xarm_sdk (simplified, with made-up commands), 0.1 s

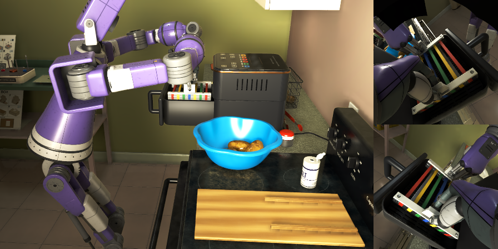R 447 130 196, 1 -19 -98, 20 96 -19, 2, tips 14 37 125, 23 54 126, 6 54 125, -10 43 56. L 482 294 195, 7 17 -98, 22 96 18, 2, tips 14 -38 124, 23 -54 125, 6 -54 125, -10 -43 55. Base. Camera 207 -1348 693, 14 90 -41, 99 -15 0
right.set_servo_cartesian([446.7, 130.1, 196.3, -169.3, 2.4, 168.9])
right.set_gripper_position(14)
right.move_thumb(14.2, 37.3, 124.5)
right.move_index(23.5, 53.9, 126.3)
right.move_middle(6.2, 53.9, 124.5)
right.move_ring(-9.9, 43.3, 56.0)
left.set_servo_cartesian([482.4, 294.3, 195.3, 169.8, 1.7, 166.9])
left.set_gripper_position(14)
left.move_thumb(14.2, -37.6, 124.3)
left.move_index(22.7, -54.3, 125.2)
left.move_middle(5.7, -54.1, 125.3)
left.move_ring(-10.1, -43.2, 55.3)
base.move(0.0, 0.0, 0.0)

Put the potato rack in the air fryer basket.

right.set_servo_cartesian([445.8, 128.9, 174.3, -168.8, 2.4, 169.0])
right.set_gripper_position(0)
right.move_thumb(12.3, 55.3, 118.5)
right.move_index(20.5, 39.9, 120.3)
right.move_middle(5.8, 46.5, 120.5)
right.move_ring(-9.9, 42.5, 55.7)
left.set_servo_cartesian([482.5, 293.9, 173.7, 169.4, 1.5, 166.9])
left.set_gripper_position(0)
left.move_thumb(14.6, -55.5, 117.3)
left.move_index(21.1, -44.6, 121.3)
left.move_middle(5.2, -44.5, 120.6)
left.move_ring(-10.1, -43.2, 55.2)
base.move(0.1, -0.1, 0.0)
